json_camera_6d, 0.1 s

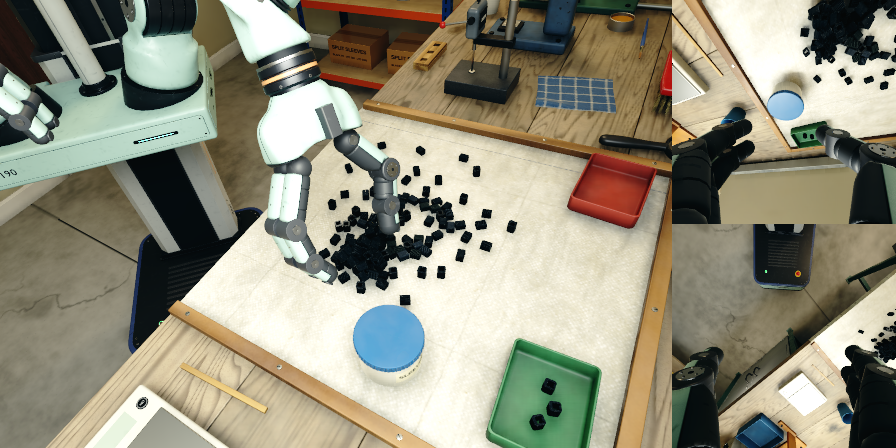R -432 -96 506, 13 68 72, 97 -25 6, 152, tips 0 -92 177, 15 90 178, -15 90 178. L 20 19 500, 34 88 32, 77 -46 44, 82, tips 0 53 176, 15 -51 178, -15 -51 178. Camera 568, -13 -68 -72
{"right": {"position": [-0.432, -0.096, 0.506], "rotation": [-0.221, -0.692, 0.687, 0.966, -0.252, 0.056], "gripper": 0.152, "thumb": [0.000, -0.092, 0.177], "index": [0.015, 0.090, 0.178], "middle": [-0.015, 0.090, 0.178]}, "left": {"position": [0.020, 0.019, 0.500], "rotation": [-0.538, -0.098, 0.837, 0.769, -0.463, 0.440], "gripper": 0.082, "thumb": [0.000, 0.053, 0.176], "index": [0.015, -0.051, 0.178], "middle": [-0.015, -0.051, 0.178]}}

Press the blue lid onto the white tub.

{"done": true}
